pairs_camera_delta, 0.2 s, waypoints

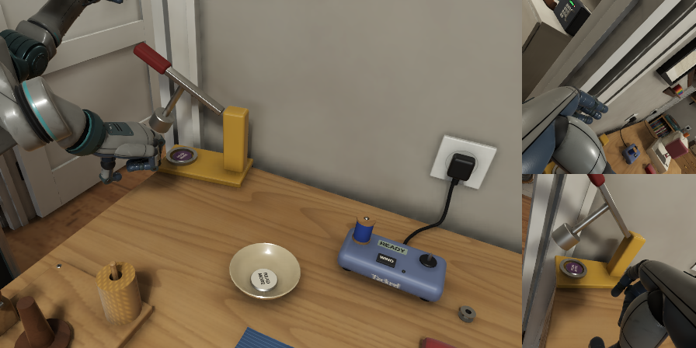R -216 -9 689, -5 63 77, 80 -44 41, 35, tips 15 10 113, 15 85 114, 6 36 87, -9 31 78, -18 32 70. L -299 -352 704, 58 61 -54, -77 20 -60, 93, tips 15 10 122, 21 -103 119, 4 -105 123, -13 -106 119, -28 -102 98. Camera 1236, 5 -82 -57

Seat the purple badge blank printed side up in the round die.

R: position x=+6 y=+1 z=-14 rotation rx=+0.8 ry=+2.7 rz=-0.4 grip=-1 thumb thumb_x=+0 thumb_y=+0 thumb_z=-1 middle middle_x=+0 middle_y=+0 middle_z=+0 ring ring_x=+0 ring_y=+0 ring_z=-1 little little_x=+0 little_y=+1 little_z=+0 | L: position x=+0 y=+0 z=+0 rotation rx=+0.0 ry=-0.1 rz=+0.0
